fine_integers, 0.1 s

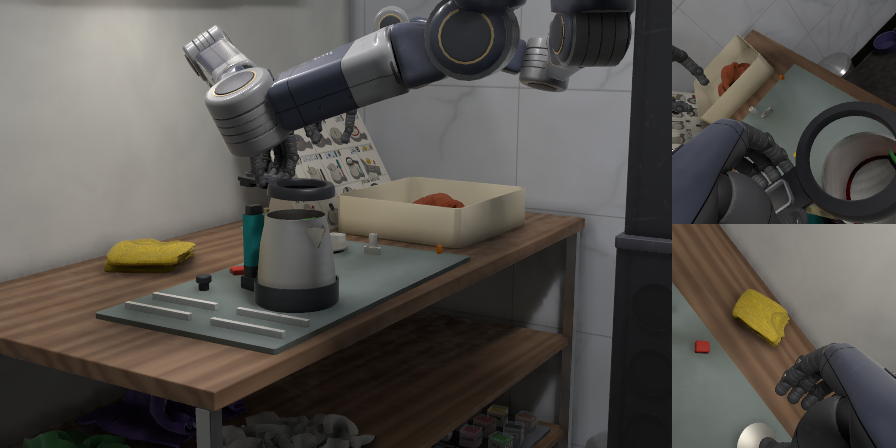R 590 -236 252, 0 0 -100, 92 38 0, 41, tips 15 19 124, 21 75 126, 4 75 126, -12 75 122, -28 77 109. L 541 13 209, 2 0 -100, 20 98 0, 33, tips 16 -23 124, 21 -71 125, 4 -71 125, -12 -70 122, -28 -68 109. Base. Camera -445 1311 456, 54 -82 -20, -83 -55 -1
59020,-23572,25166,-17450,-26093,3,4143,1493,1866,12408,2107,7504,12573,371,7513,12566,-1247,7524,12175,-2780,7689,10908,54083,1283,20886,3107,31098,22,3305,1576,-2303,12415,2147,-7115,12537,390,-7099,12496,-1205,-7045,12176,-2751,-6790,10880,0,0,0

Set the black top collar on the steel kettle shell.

59025,-23610,25160,-17448,-26091,-5,4186,1504,1875,12410,2104,7510,12571,375,7520,12563,-1244,7531,12171,-2773,7708,10907,54143,1563,19662,4233,31011,92,1852,1648,-5613,11215,2072,-5094,11966,436,-6098,12186,-1225,-6598,12092,-2743,-6775,10878,5,8,0
